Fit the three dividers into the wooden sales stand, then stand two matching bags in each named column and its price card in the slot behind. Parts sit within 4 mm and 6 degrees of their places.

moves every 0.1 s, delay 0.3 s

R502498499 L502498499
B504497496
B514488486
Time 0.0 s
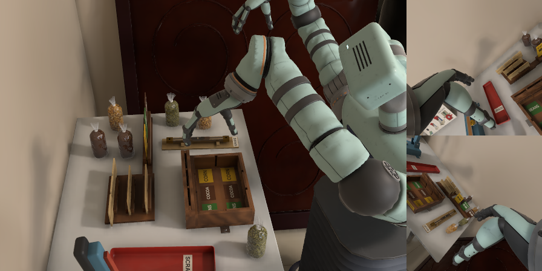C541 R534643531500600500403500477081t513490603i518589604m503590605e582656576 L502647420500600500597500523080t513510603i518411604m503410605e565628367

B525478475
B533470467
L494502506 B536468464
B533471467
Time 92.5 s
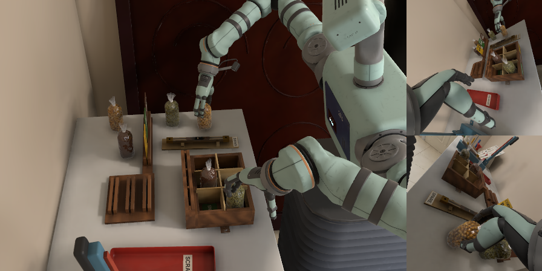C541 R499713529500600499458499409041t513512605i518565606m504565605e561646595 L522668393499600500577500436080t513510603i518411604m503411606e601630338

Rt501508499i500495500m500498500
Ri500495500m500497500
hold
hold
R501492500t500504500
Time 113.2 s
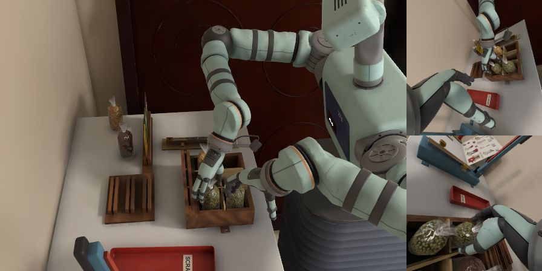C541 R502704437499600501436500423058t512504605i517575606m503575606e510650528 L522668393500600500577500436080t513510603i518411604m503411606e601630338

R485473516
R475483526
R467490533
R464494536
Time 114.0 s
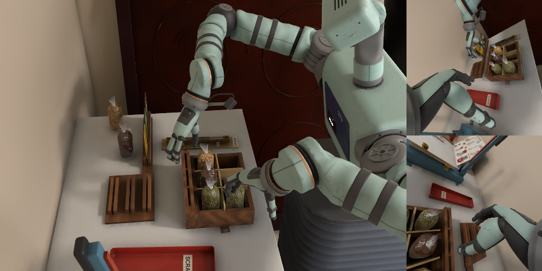C541 R483686455500600501436500423058t512504605i517575606m503575606e514643545 L522668393499600500577501436080t513510603i518411604m503411606e601630338

R464503536
R464504536
R464504536
R464505536499500500500
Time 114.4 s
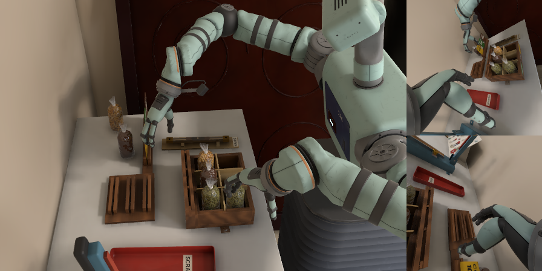C541 R466688471500600500436500423058t512504605i517575606m503575606e516648553 L522668393499600500577501436080t513510603i518411604m503411606e602630338

R465506535
R467507533
R472509528
R482510519
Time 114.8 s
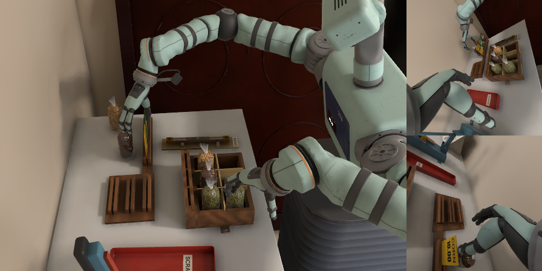C541 R450691486501600499436500423058t512504605i517575606m503575606e516653556 L522668393499600500577501436080t513510603i518411604m503411606e602630338

R492508509
R498504503
R500500501
R501499501
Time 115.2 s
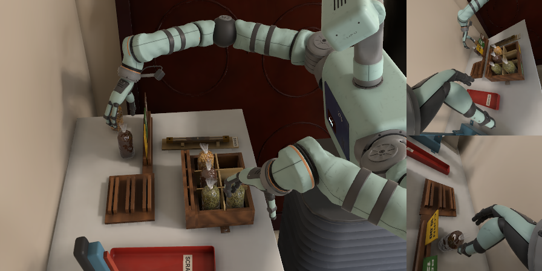C541 R441695495501600499436500423058t512504605i517575606m503575606e515657554 L522668393499600500577500436080t513510603i518411604m503411606e602630338

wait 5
R502498500
hold
R501498500
hold
hold
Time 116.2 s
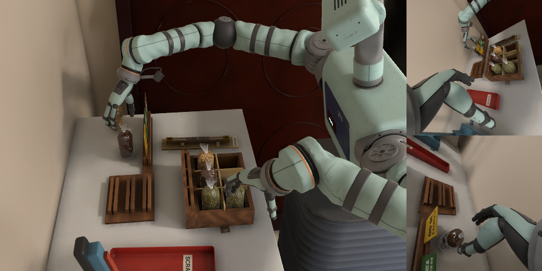C541 R440696495500600500436500423058t512504605i517575606m503575606e515658554 L522668393499600500577500436080t513510603i518411604m503411606e602630338

R501508500
R500518500
R499524501
R500528501501500500500
R501525500
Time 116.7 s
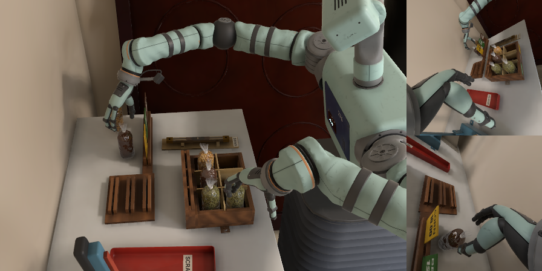C541 R440700495500600500436500423058t512504605i517575606m503575606e515660553 L523668393499600500577501436080t513510603i518411604m503411606e602630338

R501518501e501508498
R502511501
R502505500
hold
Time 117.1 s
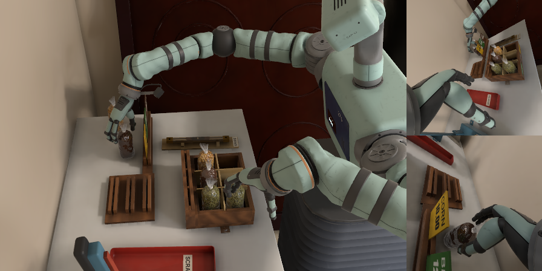C541 R440711495500600501436501423058t512504605i517575606m503575606e515665553 L522668393500600500577500436080t513510603i518411604m503411606e602630338

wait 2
Rt500504500i500496500m500494500
R501498501t500509500i500490500m500489500
Rt500510500i500489500m500489500
Rt500508500i500496500m500494500
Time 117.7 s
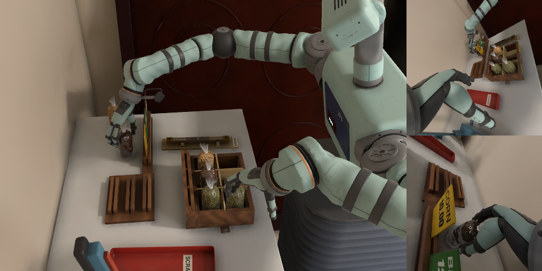C541 R440713495500600501436501423058t512504605i517575606m503575606e515666553 L522668393499600500577500436080t513510603i518411604m503411606e602630338

Rt500503500i500497500
Rt500503500
Rt500502499i500496499m500497499
Rt500507499i500493499m500495499
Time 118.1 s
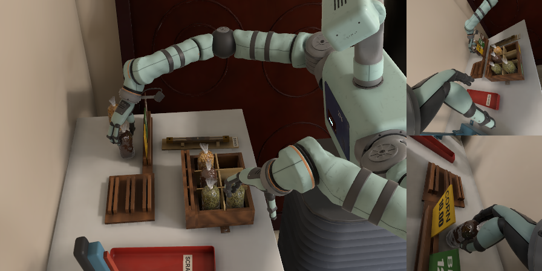C541 R440713495500600501436501423039t513513605i517565606m503564606e515666553 L522668393499600500577500436080t513510603i518411604m503411606e602630338

Rm500495499
hold
Rm500497500
Rt500503500m500497500
R501491500t500502500
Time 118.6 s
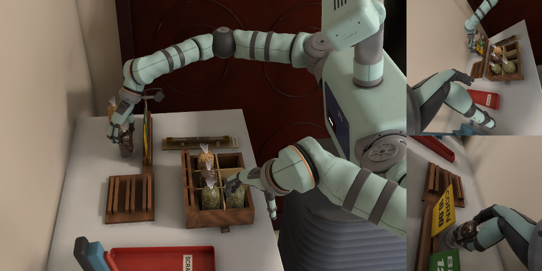C541 R440713495500600501436501423032t513516604i517560605m503561605e515666553 L522668393499600500577500436080t513510603i518411604m503411606e602630338

R501479500
R503465500
R504454499t500502500
R508448498i500499500
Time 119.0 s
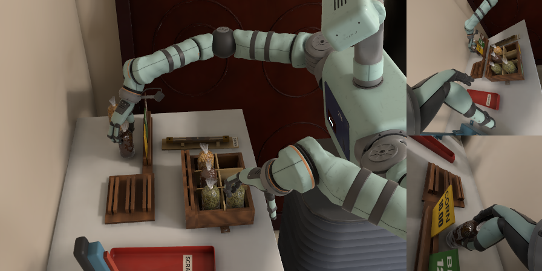C541 R440711495500600500436501423031t513516605i517560605m503560605e515664553 L522668393500600500577500436080t513510603i518411604m503411606e602630338

R512446495
R519448491e503472502
R527454487e506473505
R535463483e507478507
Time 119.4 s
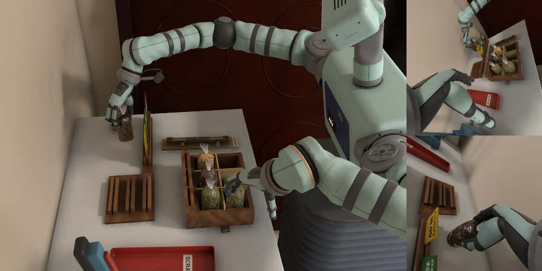C541 R442691494500600501436500423032t512515605i517560605m503559605e515653554 L522668393499600500577500436080t513510603i518411604m503411606e602630338

R542474479500500500500t500502500e508481508
R547486477
R549494475
R549499475
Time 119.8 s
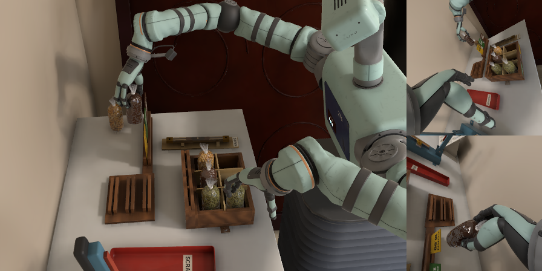C541 R454673487500600501436500424032t512515605i517560605m503559605e519642558 L522668393500600500577500436080t513510603i518411604m503411606e602630338

R549501475
R550501474
R550500474
R550501475
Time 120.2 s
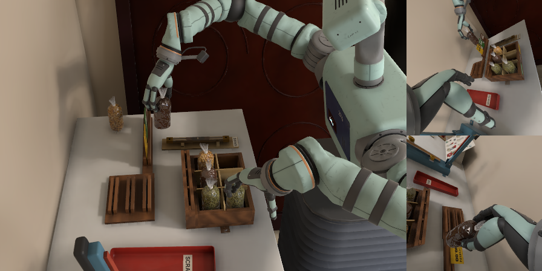C541 R475671476499600501435500424032t512515605i517560605m503559605e521637560 L522668393500600500577500436080t513510603i518411604m503411606e601630338

R550504475
R548509476
R545516477
R538526481
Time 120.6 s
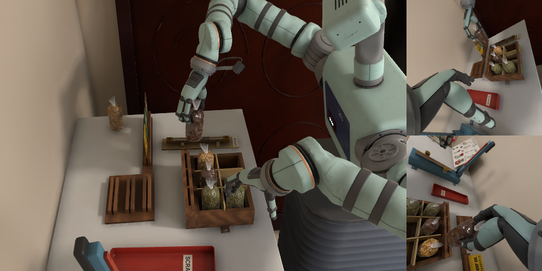C541 R497672464499600501435500424032t512515605i517560605m503559605e521632555 L523668393500600500577500436080t513510603i518411604m503411606e601630338

R528534487
R517534493
R507525498
R502514501
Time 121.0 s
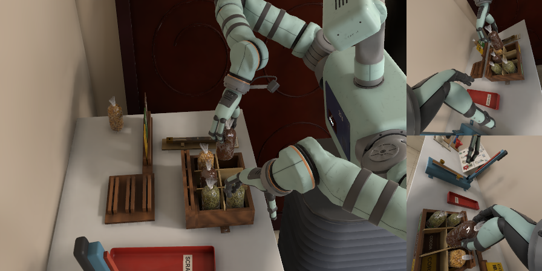C541 R515682455499600501436500424032t512515605i517560605m503559605e517632545 L523668392499600500577501436080t513510603i518411604m503411606e601630338

R502505502
hold
hold
hold
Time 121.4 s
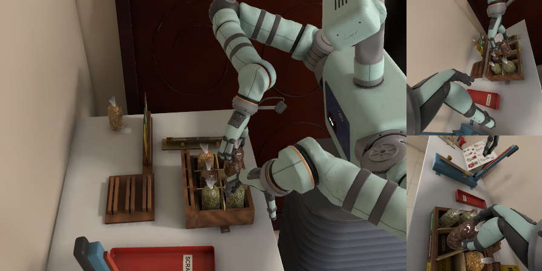C541 R518692453500600501436500424032t512515605i517560605m503559605e515637543 L522668393500600500577500436080t513510603i518411604m503411606e601630338

hold
hold
hold
R500499501
hold
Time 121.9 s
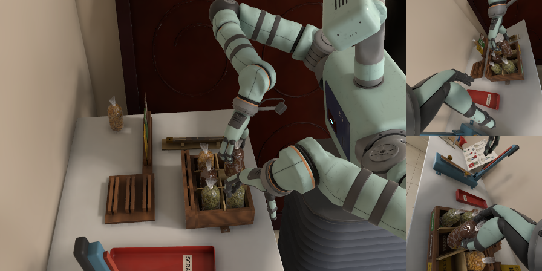C541 R518692454500600501436500423032t512515605i517560605m503559605e515637543 L522668393499600500577501436080t513510603i518411604m503411606e601630338

hold
hold
hold
hold
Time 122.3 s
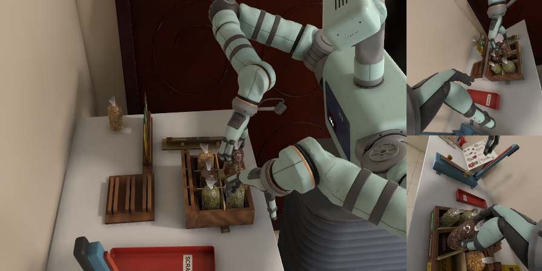C541 R518692454500600501436500423032t512515605i517560605m503559605e514637543 L522668393499600500577501436080t513510603i518411604m503411606e601630338

hold
hold
hold
hold
